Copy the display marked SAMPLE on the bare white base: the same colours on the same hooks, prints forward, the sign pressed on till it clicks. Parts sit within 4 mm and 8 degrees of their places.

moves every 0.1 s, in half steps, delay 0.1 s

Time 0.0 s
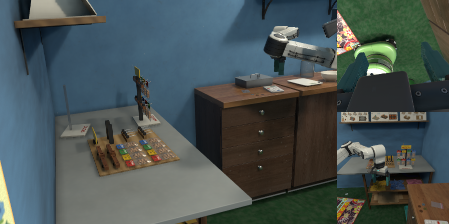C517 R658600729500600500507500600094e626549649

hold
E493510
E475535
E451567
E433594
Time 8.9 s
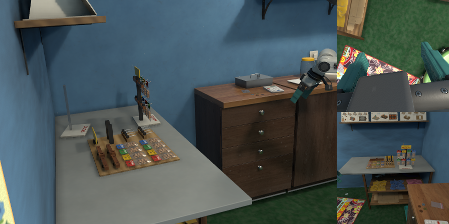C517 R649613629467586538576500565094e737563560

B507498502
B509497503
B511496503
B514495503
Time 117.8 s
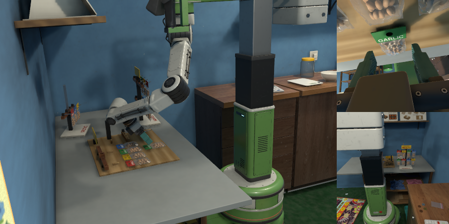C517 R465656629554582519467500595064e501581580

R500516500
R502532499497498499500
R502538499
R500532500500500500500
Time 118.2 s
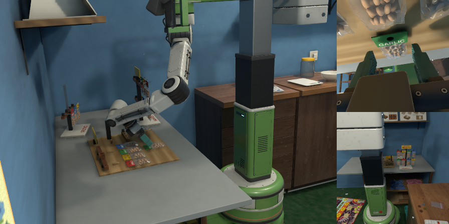C517 R465659629554582518467501594064e501582581

R500518500
R500506500
hold
hold
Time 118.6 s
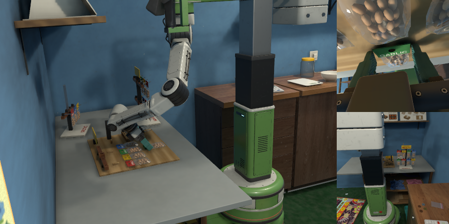C517 R465664629554582518467501594064e501584583

R500498500500500500486
hold
hold
hold
hold
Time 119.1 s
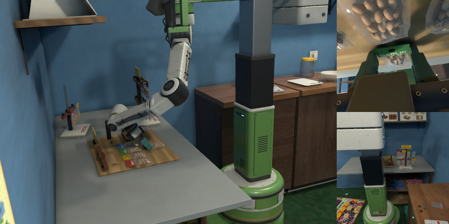C517 R465664629554582519467501594054e501584583

hold
R500496500
R495480504499500503500e499488492
R488460507499500507500e498480486
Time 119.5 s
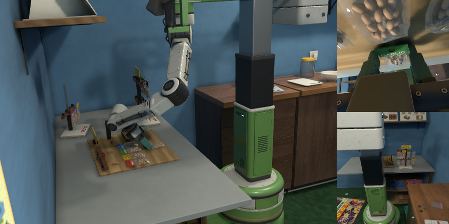C517 R465663629554582518467501594051e501584583

R470442516497502519500e496474484
R450430526496504527500
R440420533494504533500
R437418536495504535500
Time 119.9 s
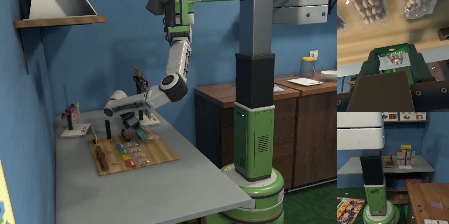C517 R457650634541590515469498595051e500579579

R437418536495504535500
R436418534495504535500
R432420536495504535500
R429422537493502537500e448472499
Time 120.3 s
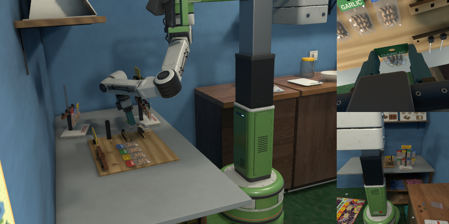C517 R443633641517598510473495596051e494574578

R424430541493502535500e437472504
R418438542493502535500
R410448545492500533500
R407458546492500533500
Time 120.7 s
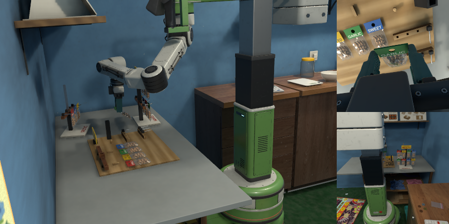C517 R426618650491599504476494597051e480568579

R404470550491500532500
R401478549491500532500e421484540
R400490551490500534500e425488545
R401502553491502536500e435496548
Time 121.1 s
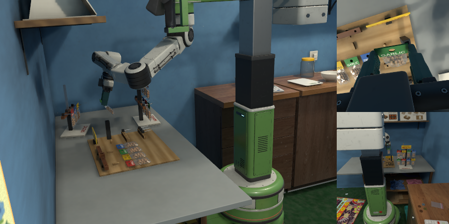C517 R405612660468595498477495597051e463565587

R407514553491504536500
R414524550491508536500
R422536548491510536500
R430546545491510536500e476526542
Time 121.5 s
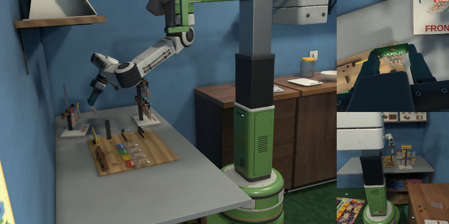C517 R386616671445583494482496598051e451566597

R434550544491512536500e479528543
R436552545490512534500e483532543
R441550541491512532500e487534544
R444544533493510526500e490530541
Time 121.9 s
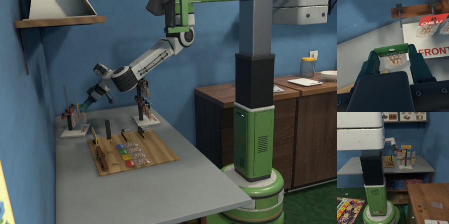C517 R371626682425566494491499600051e446572607

R454536519496506517500e492520529
R466526507497504510500
R482514499
R495506498
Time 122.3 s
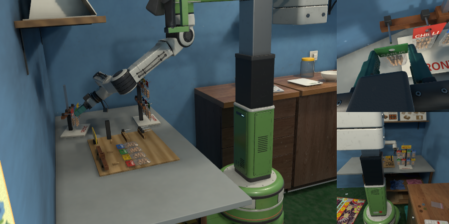C517 R362632685418557496495501600051e443576614

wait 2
R500500500
hold
R496502500
R486504497502498499500
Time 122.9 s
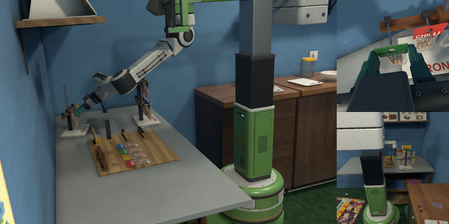C517 R362632685418557496495501600051e444577614

R479508496
R478508498
R476506499
R474506500
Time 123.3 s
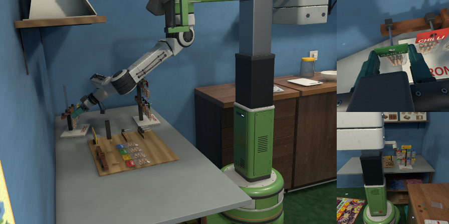C517 R358634685418557495494500600051e443577615

R478506498e489494511
R484508498
R489506500
R496504500
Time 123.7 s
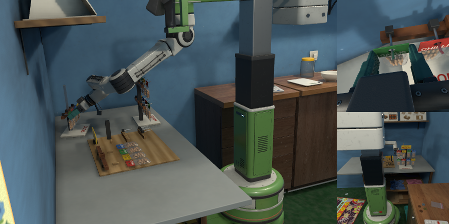C517 R353635684418557495495500600054e441576618

hold
R502498499500500500493
hold
hold
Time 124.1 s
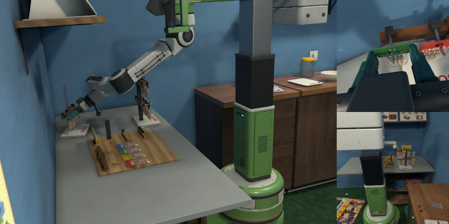C517 R353636684418557495495500600056e441576618

R500500500
hold
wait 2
R500500500500500500510
R500500500500500500507
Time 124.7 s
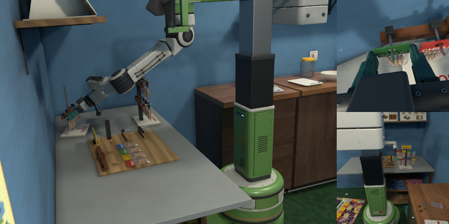C517 R353636684418557495495500600057e441577618

hold
hold
hold
hold
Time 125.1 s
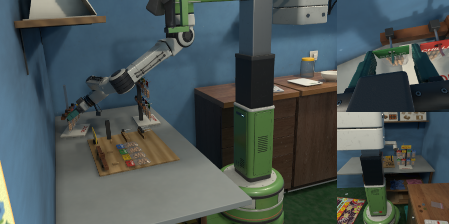C517 R353636684418557495495500600064e441577618

R509492501
R525482503
R541472501
R552470501499500498500e510490472
